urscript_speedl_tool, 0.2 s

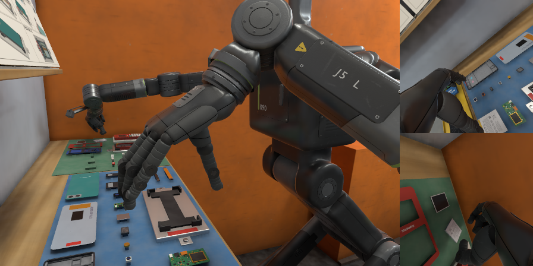R -435 280 1139, 29 90 32, -70 -2 71, 22, tips 17 21 106, 17 73 108, 6 43 74, -10 40 66, -21 39 60. L -29 149 323, 1 100 0, 95 -1 30, 96, tips 15 12 123, 21 -106 124, 4 -106 125, -13 -107 122, -28 -104 102. Base. Camera 316, 1 23 97, 100 -3 0

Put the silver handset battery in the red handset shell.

speedl(in_tool([0.017, 0.013, 0.028, 0.06, -0.07, 0.20]), a=5) # right
rq_move(196) # right
set_thumb([0.000, 0.000, 0.000]) # right
set_index([0.000, 0.000, 0.000]) # right
set_middle([0.000, 0.000, 0.000]) # right
set_ring([0.000, 0.000, 0.000]) # right
set_little([0.000, 0.000, 0.000]) # right
speedl(in_tool([-0.001, -0.002, 0.001, 0.00, 0.00, 0.00]), a=5) # left
rq_move(0) # left
set_thumb([0.000, 0.000, 0.000]) # left
set_index([0.000, 0.000, 0.000]) # left
set_middle([0.000, 0.000, 0.000]) # left
set_ring([0.000, 0.000, 0.000]) # left
set_little([0.000, 0.000, 0.000]) # left
set_base([0.000, 0.000, 0.00])
